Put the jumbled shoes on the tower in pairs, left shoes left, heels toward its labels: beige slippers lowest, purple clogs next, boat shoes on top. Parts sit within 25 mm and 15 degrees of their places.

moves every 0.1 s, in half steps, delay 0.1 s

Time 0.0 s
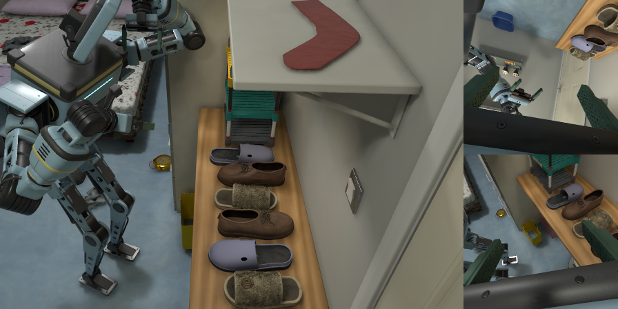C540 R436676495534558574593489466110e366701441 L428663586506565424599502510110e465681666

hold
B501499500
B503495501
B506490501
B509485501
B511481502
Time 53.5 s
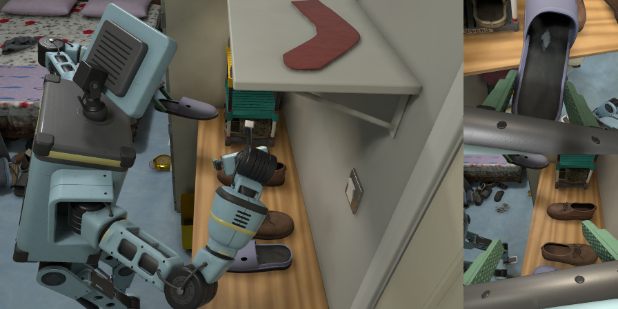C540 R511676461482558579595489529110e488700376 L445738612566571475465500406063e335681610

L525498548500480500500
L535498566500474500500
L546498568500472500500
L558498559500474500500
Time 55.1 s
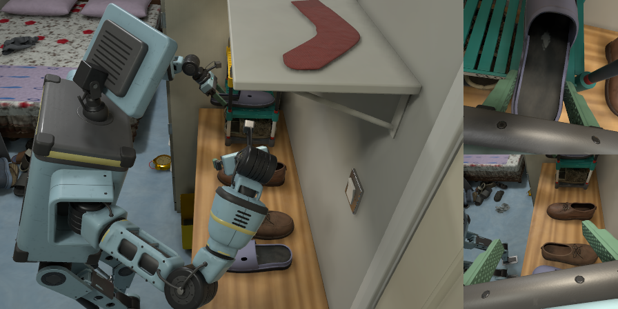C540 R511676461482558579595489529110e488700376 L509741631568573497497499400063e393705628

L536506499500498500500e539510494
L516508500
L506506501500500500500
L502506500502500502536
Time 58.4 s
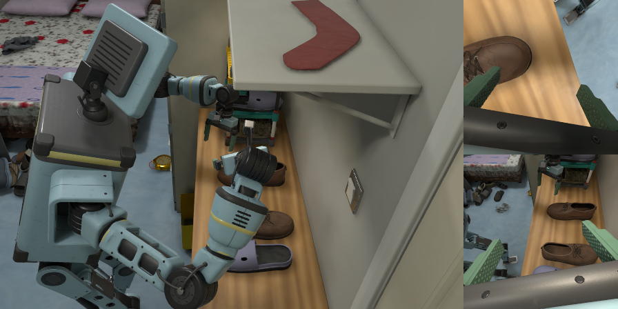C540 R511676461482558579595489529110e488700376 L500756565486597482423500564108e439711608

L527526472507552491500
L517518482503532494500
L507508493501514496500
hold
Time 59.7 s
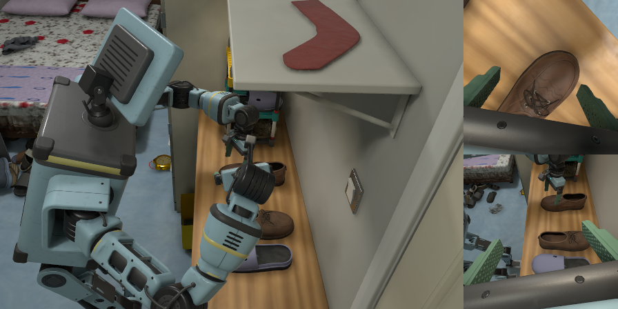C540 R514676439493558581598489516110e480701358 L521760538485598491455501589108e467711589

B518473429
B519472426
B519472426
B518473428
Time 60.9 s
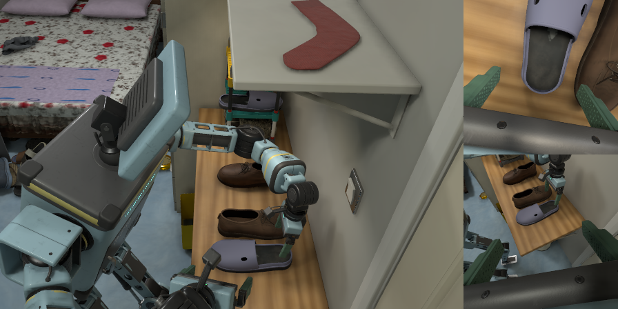C540 R503676369528558576596489473110e438701310 L552760456483598499497500600108e524711524

hold
hold
hold
hold
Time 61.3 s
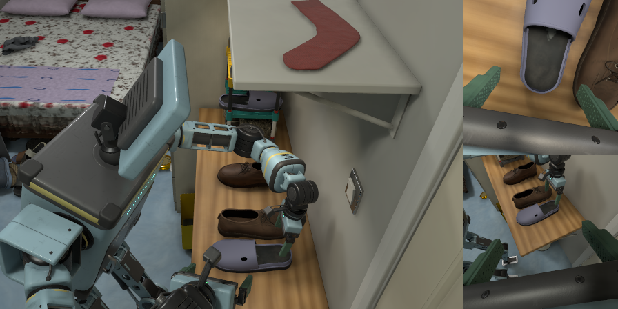C540 R503676369528558576596489473110e438701310 L552760456483598499497500600108e524711525

hold
L500510502
L498522502
L495544505
L495560507
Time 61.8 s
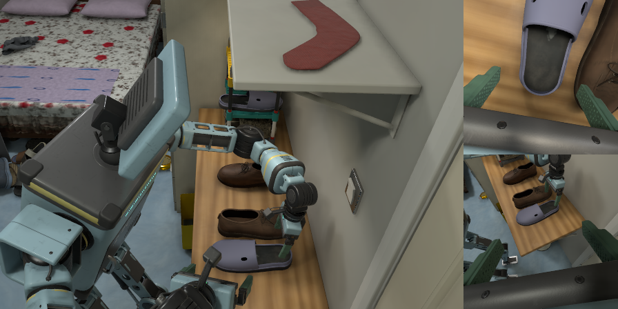C540 R503676369528558576596489473110e438701310 L551765456483598499497500600108e523714525

L495568505
L495566503
L496562501
L496552501
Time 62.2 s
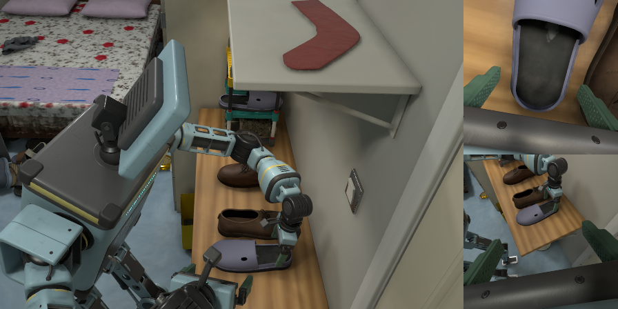C540 R503676369528558576596489473110e438701310 L550779457482598499497500600108e521720525

L498538500
L500524500
L500510500
hold
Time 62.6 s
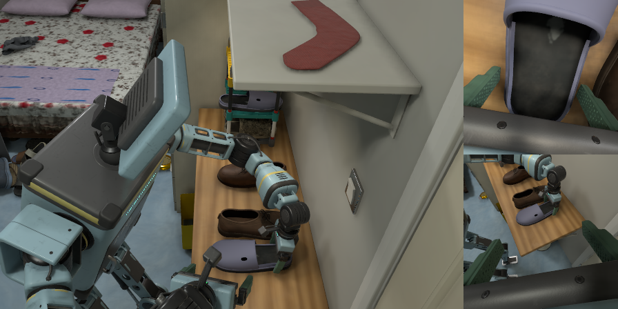C540 R503676369528558576596489473110e438701310 L550785458483598499498500600108e521723525

hold
L500500500500498500460
L500500500500498500460
L500500500500500500460
hold
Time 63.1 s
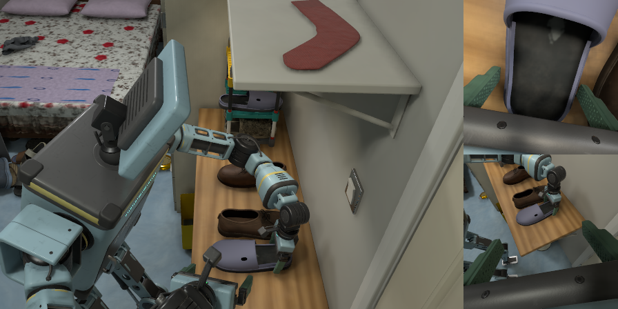C540 R503676369528558576596489473110e438701310 L550785458483598499497500600108e520723525

hold
L500500500500500500460
L500500500500500500490
L500500500500500500490
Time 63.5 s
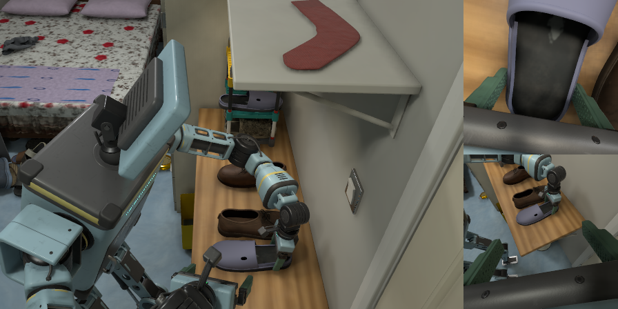C540 R503676369528558576596489473110e438701310 L550785458483598499497500600083e520723525

L500500500500500500490
L500500500500500500490
L500500500500500500490
hold
hold
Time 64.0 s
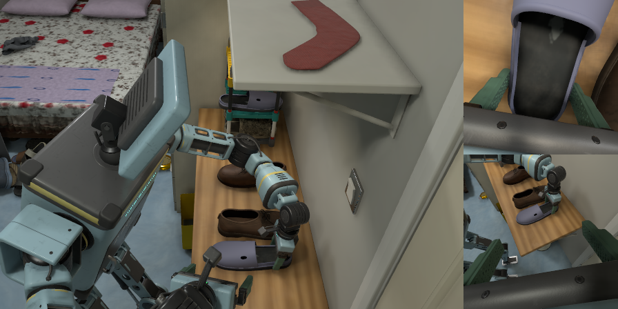C540 R503676369528558576596489473110e438701310 L550785457483598499497500600080e520723525

L500500500500500500490
L500500500500500500490
L500500500500500500490
L500500500500502500490
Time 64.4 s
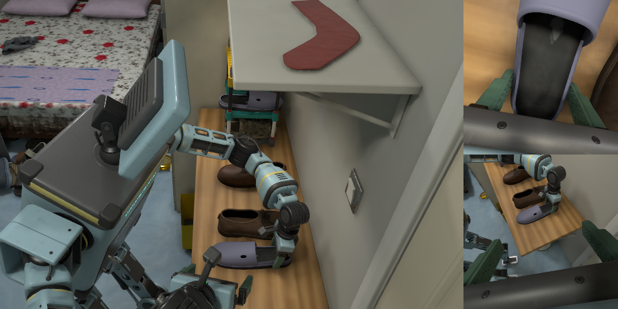C540 R503676369528558576596489473110e438701310 L550785457483598499497500600071e520723525

L500500500500502500490
L500500500500500500490
L500500500500500500490
L500500500500500500490
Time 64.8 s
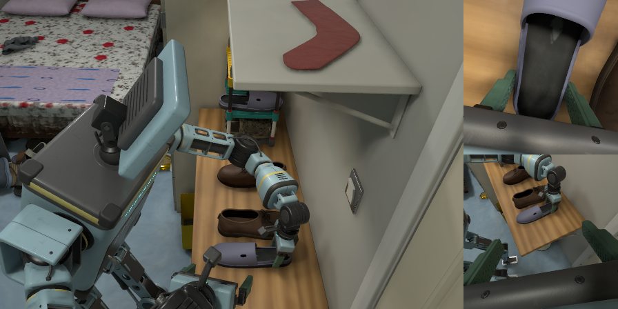C540 R503676369528558576596489473110e438701310 L550785457483598499497500600065e521723525

L500500500500500500490
L500500500500500500490
L500500500500500500490
L500498500
L500484500
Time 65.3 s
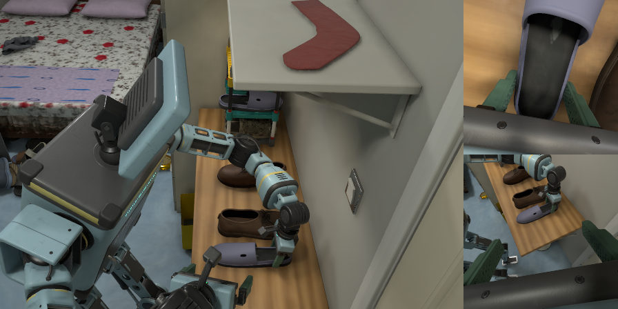C540 R503676369528558576596489473110e438701310 L550785457483599499497500600063e521723525

L500464502
L496432501499500504500e509466505
L493408503501498504500e511456508
L490400511501492504500e508456517
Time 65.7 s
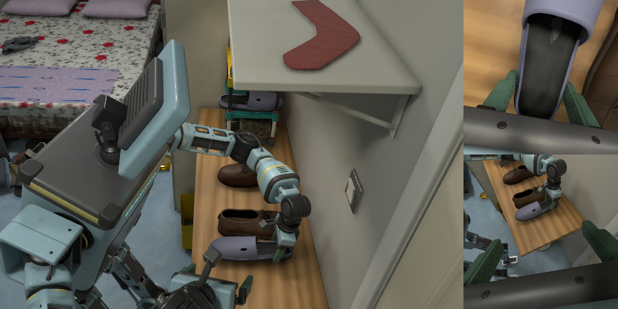C540 R503676369528558576596488473110e438700310 L549772458482598499496500600063e522717527

L484408528501482504500
L474420553499464504500
L464436578499446504500
L457448597500432502500
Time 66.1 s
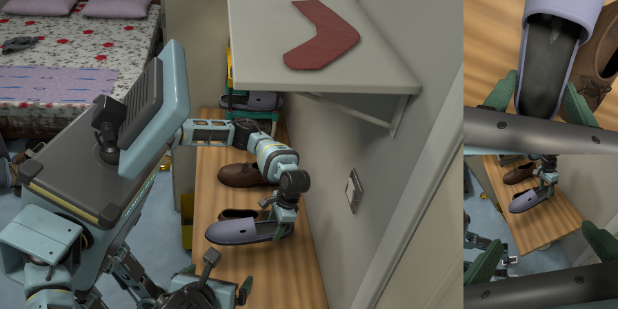C540 R503676369528558576596489473110e438700310 L544755468481598494471500596063e519710540

L454454606502426502500
L451456610501422504500
L453458610499422504500
L453460610500422502500
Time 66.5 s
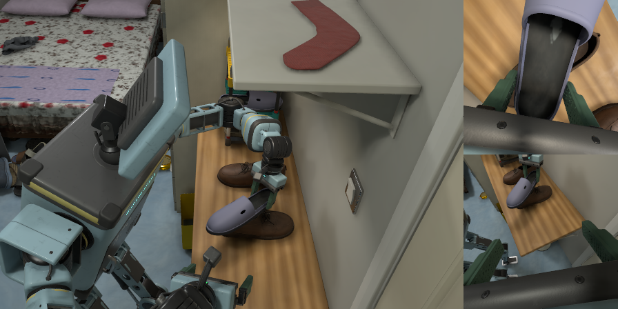C540 R503676369528558576596489473110e437700310 L534745491487598484424500565063e503704566

L455460613500422502500
L455462613498424502500
L456466615498424502500
L456470615500424502500e352444557
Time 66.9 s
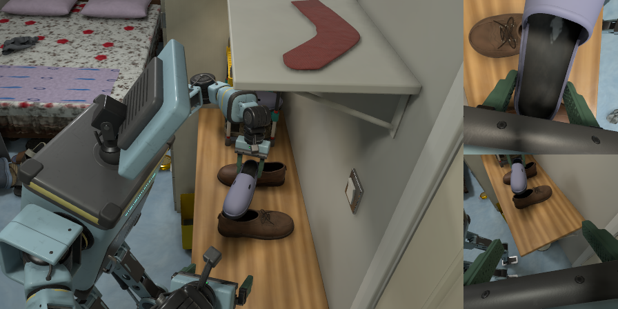C540 R503676369528558576596489473110e438700310 L525737516498598479401500512063e474692585

L458472615500426502500e351450538
L458472617498426500500e347456521
L458474617498426500500e355464507
L458478615500428500500
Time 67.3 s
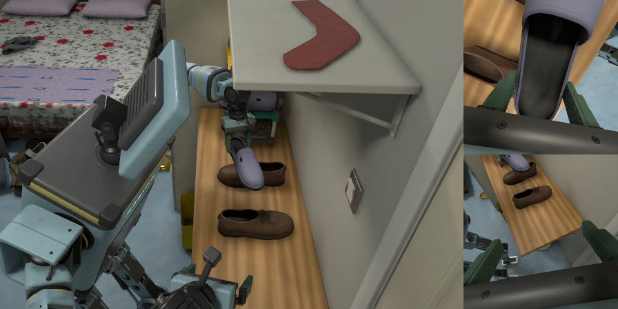C540 R503676369528558576596488473110e438700310 L515731541510598480410500457063e442683590

L464480608500434500500
L471484583500452500500
L482488552500470500500
L492494523500486500500
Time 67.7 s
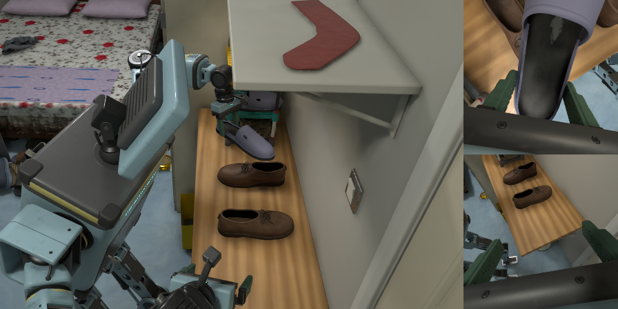C540 R503676369528558576596489473110e438701310 L509727560516598485432500426063e425678587

L499498508
hold
hold
B500500501
L500498498498500498500 B500504508
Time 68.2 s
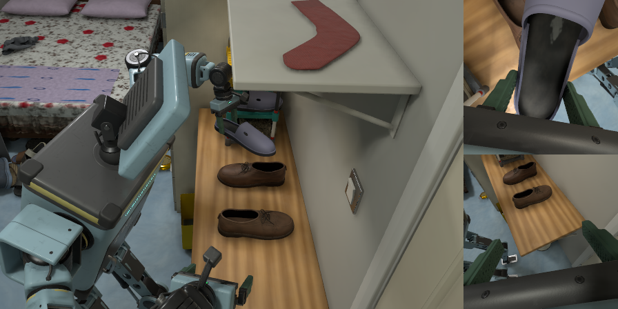C540 R503676369528558576596489473110e438700310 L508727561516598486434500425063e424678587

B499510521
B498516536
L501502506 B498522550
B497527561
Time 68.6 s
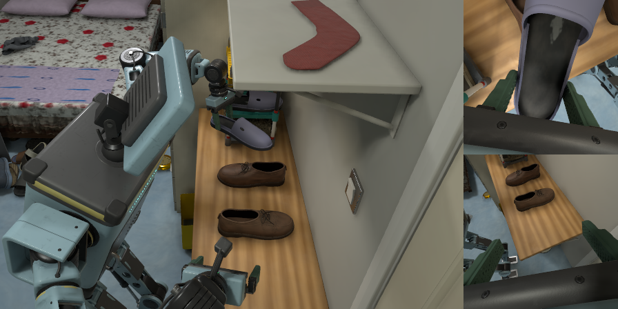C540 R510676380522558578597489481110e453701320 L501727572518597487440500420063e411678593

B496530568
B496532572
B496532572
B496531569
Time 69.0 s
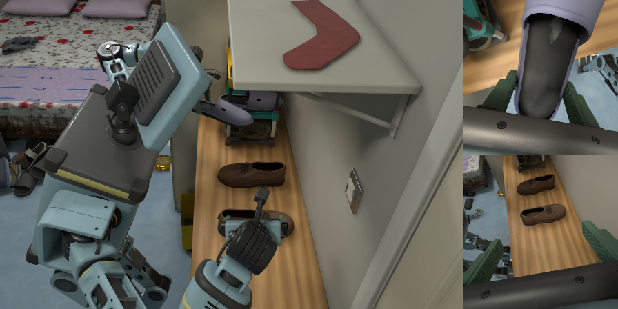C540 R524676415506558581599489501110e481700344 L476727601520597491458500409063e383678603

B497527563
B497523553
B498518541
B499512527
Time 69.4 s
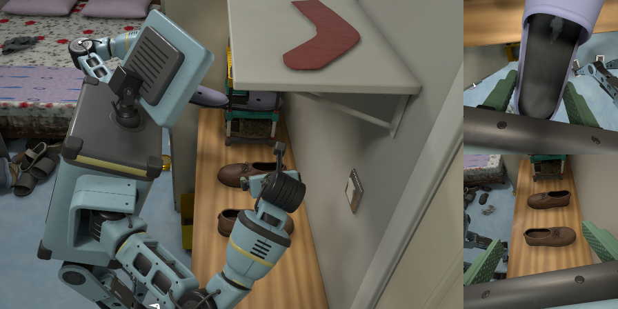C540 R531676447491559581598489519110e500700367 L450727621522597494474500403063e360678607

B500505512
hold
hold
hold
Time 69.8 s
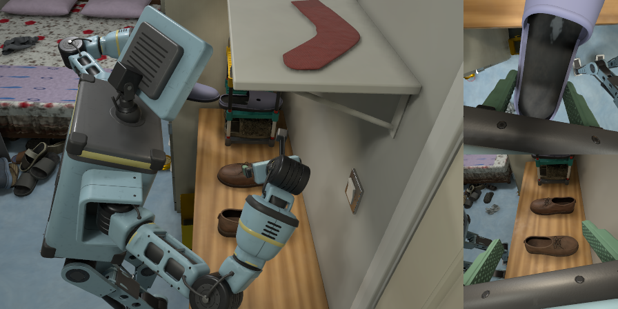C540 R531676453488558580597489522110e502700370 L445727624522597495478500403063e358678607

hold
hold
hold
hold
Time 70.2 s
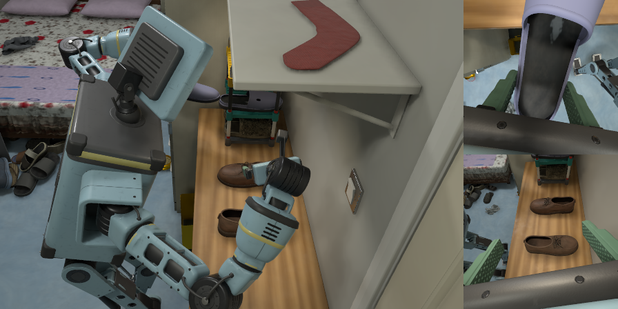C540 R531676453489558580597489522110e502700370 L445727624522597495477500403063e358678607

L504504515500498500500
L509510536500494500500
L518518565500488498500
L524524593500482498500
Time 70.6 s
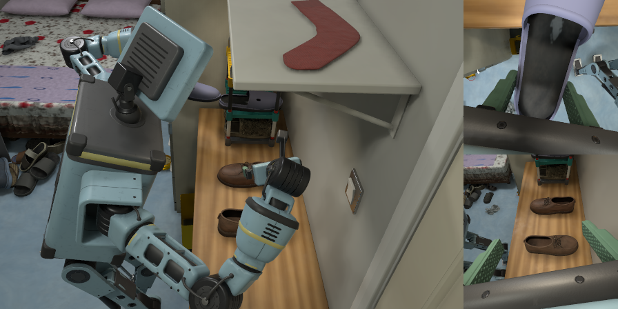C540 R531676453489558580597489522110e502700370 L446728629522598496481500402063e361678610

L529528605500480498500
L533530606500480498500
L540528595500480500500
L551522578500482500500e563526540
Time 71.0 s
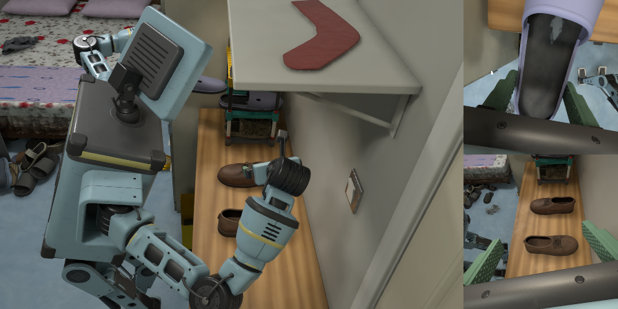C540 R531676453489558580597489522110e502700370 L452735651522597498495499400063e372681618

L566516557502486500500
L579512536502490500500
L591508516502494500500
L599504503500496500500
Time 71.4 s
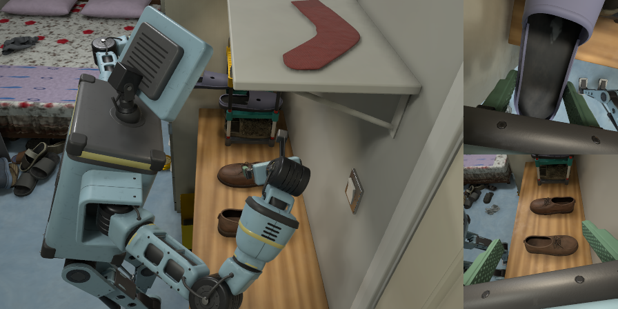C540 R531676453489558580597488522110e502700370 L467739662521598501505500400063e389687626

L601502499500496500500
L599504499500496500500
L587506497502496500500
L571506499502498500500
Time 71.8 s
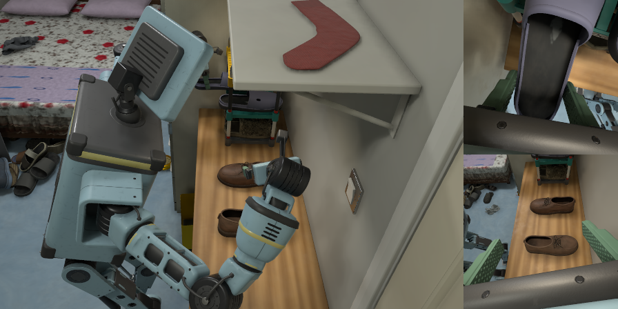C540 R531676453489558580597489522110e502700370 L488741662519598501508499400063e408695630

L547506499500498502500
L524508500
L510508500500500500500
L502506500502502500536
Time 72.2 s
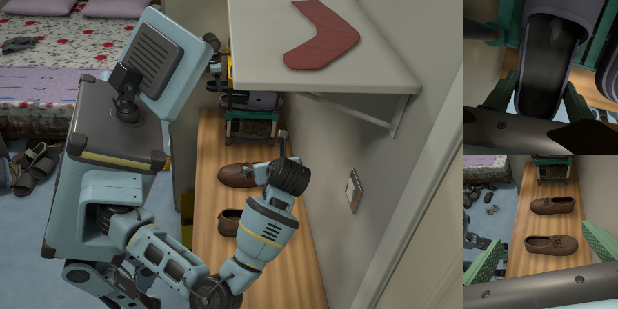C540 R531676453489558580597489522110e502700370 L497742662518598501509500400063e416698630

hold
L502500500500500500500
hold
L500500500
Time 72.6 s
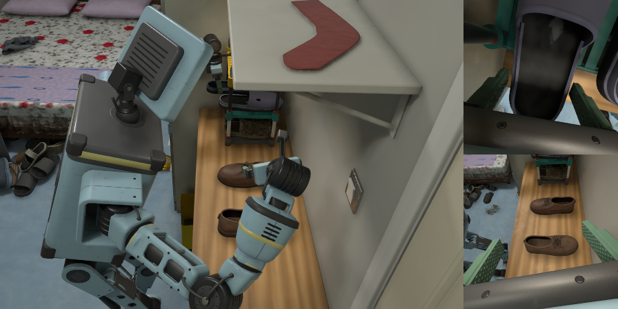C540 R531676453489558580597489522110e502700370 L497743662517599502509500400098e417698630

hold
L496500499
L484500498501502496500
L468500497501502492500
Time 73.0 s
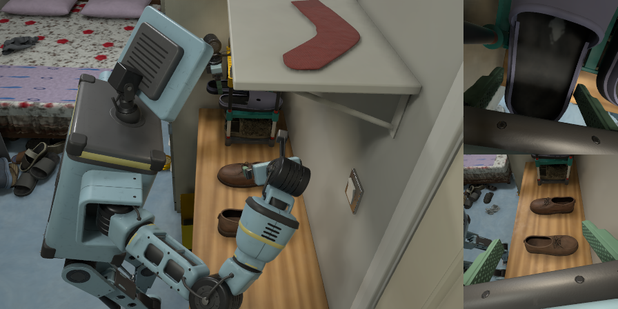C540 R531676453489558580597489522110e502700370 L497743662518598502509500400099e415697630

L439502499500504486500
L424502497501508480500
L432500496501506482500e403458483
L454500497500504488462e441480487
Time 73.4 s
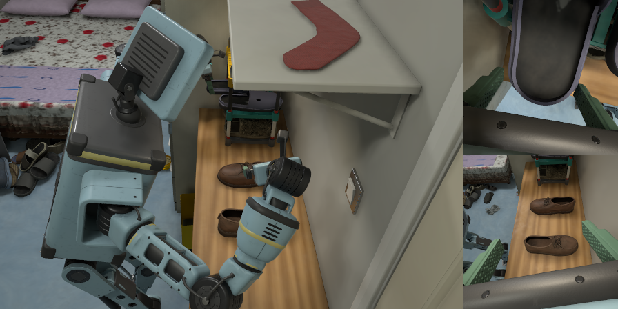C540 R531676453489558580597488522110e502701370 L483743661529596502505501400099e395689628

L480502499e469492491
hold
L498502500
L500498500
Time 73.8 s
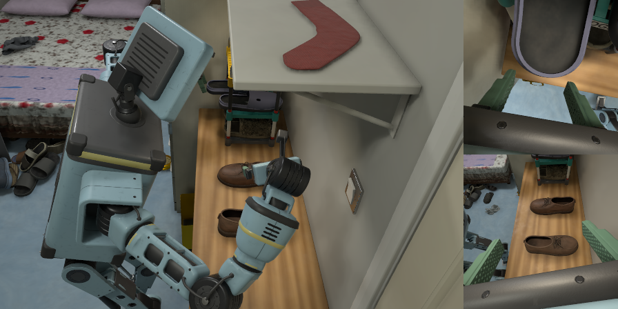C540 R531676453489558580597489522110e502701370 L479743661533595502503501400061e391688627

hold
L502500500
L510500501498500498500
L522500501499500494500
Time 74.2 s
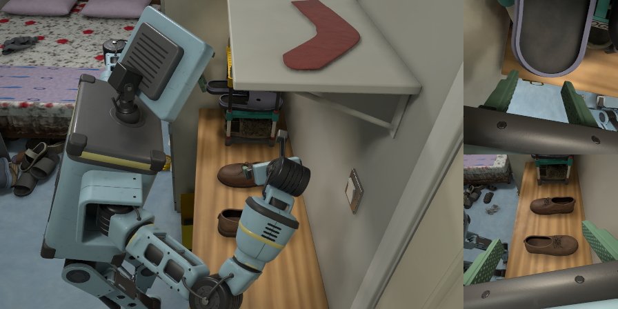C540 R531676453489558580597489522110e502701370 L479743661532595501503500400061e392688627

L540500500500500490500
L557500500500500486500
L566500502500500484500
L564498502500500486500
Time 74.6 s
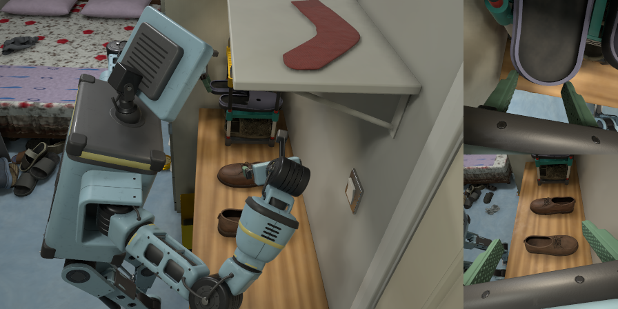C540 R531676453489558580597488522110e502701370 L489743662540592501503500400061e397691629

L548498501502500488500
L530498501501500492500
L514500502
L506500501
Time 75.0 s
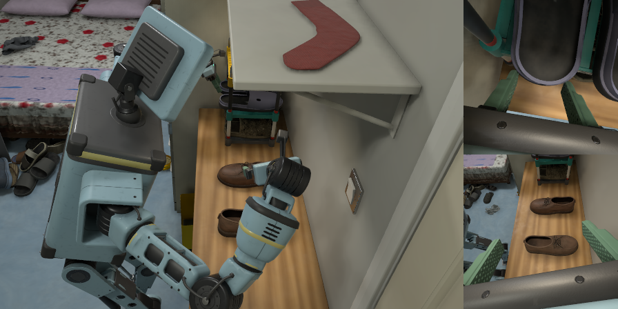C540 R531676453489558580597488522110e502700370 L498743662547589501503500400061e401693629

hold
hold
hold
L490496500
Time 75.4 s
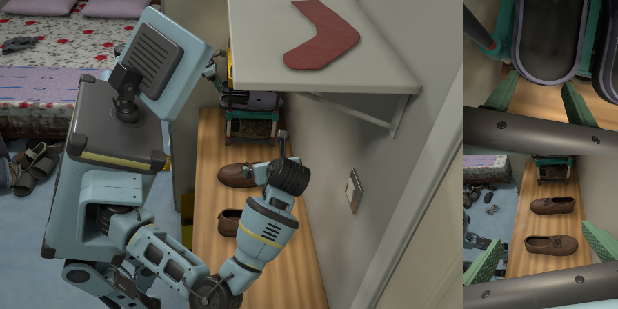C540 R531676453489558580597489522110e502701370 L498743662547588502503500400061e402693629

L480490499
L464482495500502502500
L456476485499506504505
L457478461501520504500
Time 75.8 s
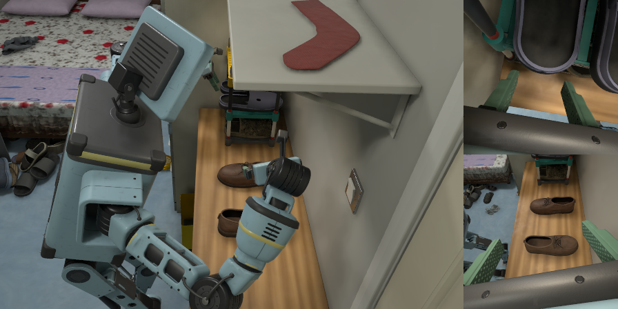C540 R531676453489558580597489522110e502701370 L492739660546589501501500400063e395690628

L465484434501536504511
L476492403501552504500
L486498379501566504508
L492502365501572504500
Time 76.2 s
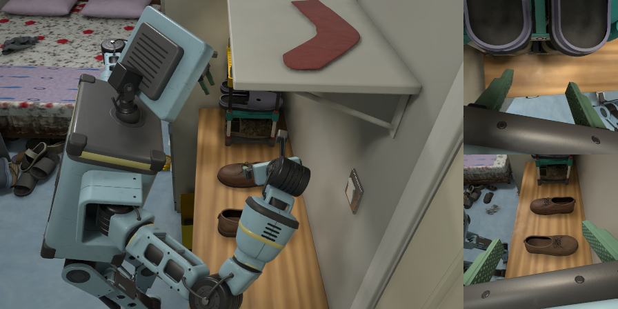C540 R531676453489558580597489522110e502701370 L486737641540590486466501406082e389687626

L490504363501576504508
L490504363501576504500
L490504365503576505508
L490502363504576503500
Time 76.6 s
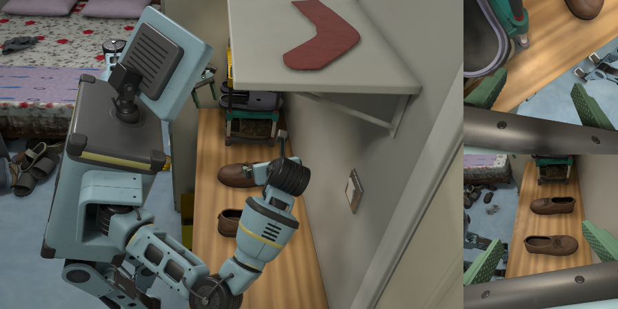C540 R531676453489558580597489522110e502701370 L485738611525592469421501439098e393688628

L492504367504576503507
L498506376504576503500
L511510386504576503504
L531514404504576501500e628544499
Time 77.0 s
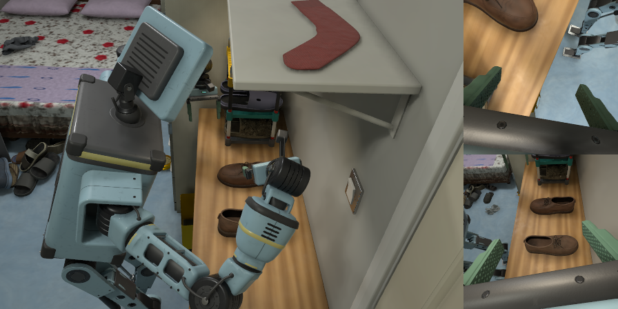C540 R531676453489558580597488522110e502700370 L485739584503593464400500492109e410696630

L551520417506578499500e642540487
L575526434507578497500
L591534447507578497500
L606536455507578495500
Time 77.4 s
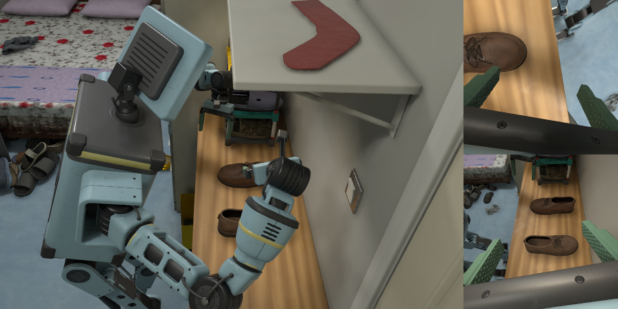C540 R531676453489558580597489522110e502700370 L500744569485595472413500549109e443705624

L613538460507578493500
L617540463507578493500e624510416
L619542465505578491500e611500410
L618540467503576490500
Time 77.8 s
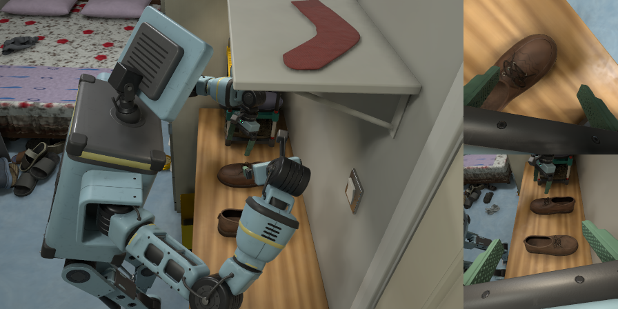C540 R531676453489558580597489522110e502701370 L524753560477597489455500589109e470708606

L610536468501570490500
L582528476501554492500
L555518486501534492500
L527510496501516494500
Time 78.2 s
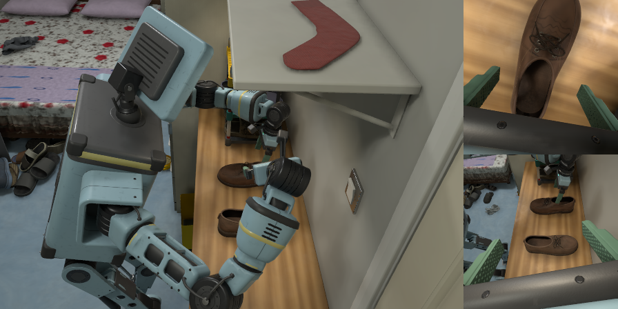C540 R531676453489558580597489522110e502700370 L542759555478598499495500600109e484708589

hold
hold
hold
L500510500499498504500
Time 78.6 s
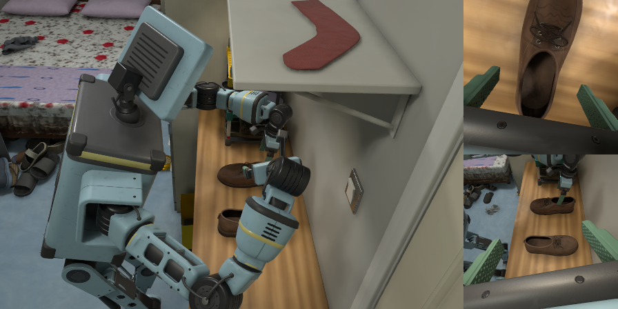C540 R531676453489558580597489522110e502700370 L543759555480598500497500600109e484708589

L498524500499498508500
L496544499500500516500
L496560501499500520500
L496568499499500518500
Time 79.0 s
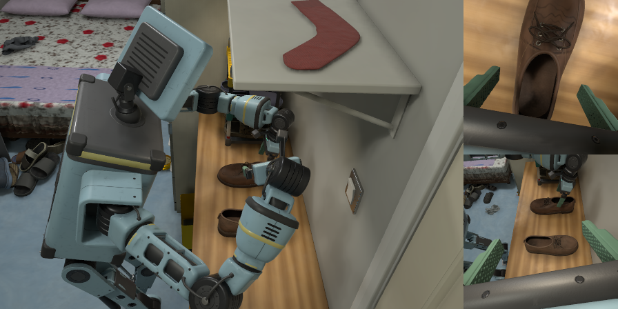C540 R531676453489558580597489522110e502700370 L542768555469595499497500600109e487712583

L496566499500500514500
L496560499499500508500
L496552499
L498538500
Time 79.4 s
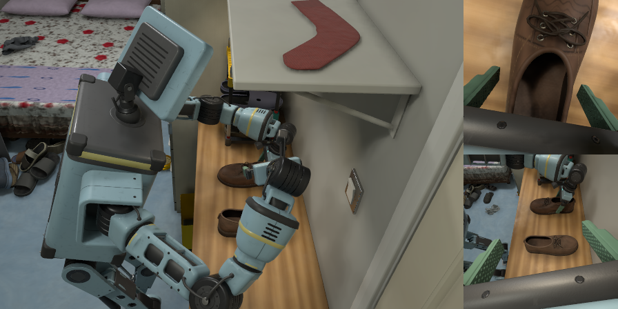C540 R531676453489558580597489522110e502700370 L541781555463593498497501600109e488717576

L500524500
L500512500
L500504500
hold
